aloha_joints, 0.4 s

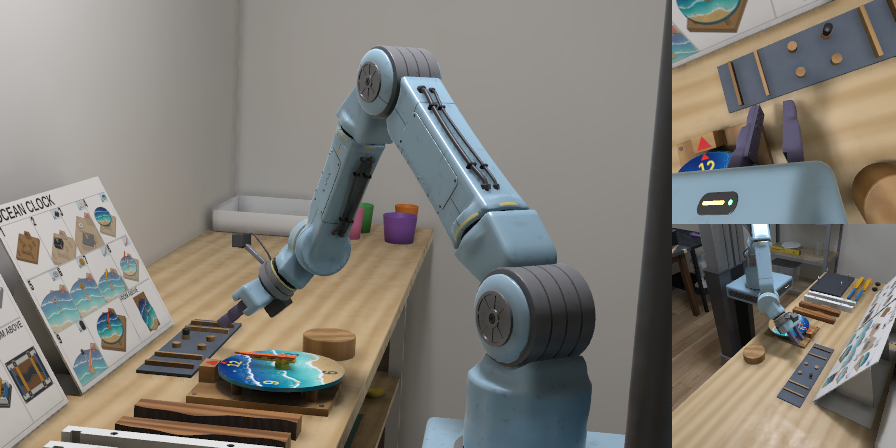R joints 52 46 2 106 99 35 29, 523 -412 77, 73 -11 -67, -16 -99 -1, 24. Torso joints 507. Base. Camera 118 1311 534, 14 -98 -17, -99 -15 5
[0.901, 0.803, 0.028, 1.844, 1.735, 0.615, 0.499, 0.33, 0.507, 0.000, 0.000, 0.000]

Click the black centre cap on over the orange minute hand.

[0.866, 0.967, 0.019, 1.511, 1.779, 0.504, 0.710, 0.33, 0.506, 0.000, 0.000, 0.000]
